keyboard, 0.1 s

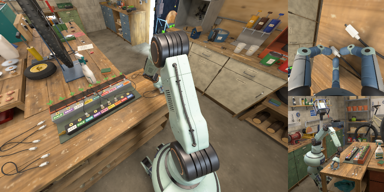R 174 622 593, 56 81 20, -75 59 -28, 23, tips 0 -20 132, 18 9 132, -17 9 132. Base. Camera 1510, 0 78 63, 100 0 0

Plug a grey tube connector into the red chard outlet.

> f1 x8
